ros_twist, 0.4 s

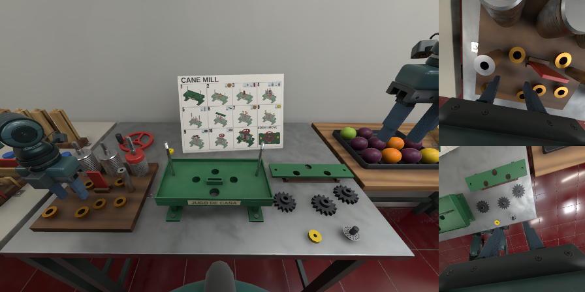R 387 -347 251, 0 0 -100, -4 -100 0, 47. L 404 403 42, 0 -1 -100, 0 -100 1, 49. Base. Head 0 38. Camera 116 0 434, 79 0 -61, 0 -100 0

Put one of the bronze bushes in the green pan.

right_twist: {linear: {x: 0.000, y: 0.000, z: 0.000}, angular: {x: 0.00, y: 0.00, z: 0.00}}
right_gripper: {position: 0.047}
left_twist: {linear: {x: -0.030, y: -0.028, z: 0.004}, angular: {x: 0.00, y: 0.00, z: -0.40}}
left_gripper: {position: 0.049}
cmd_vel: {linear: {x: 0.000, y: 0.000}, angular: {z: 0.000}}
head: {pan: 0.00, tilt: 0.00}
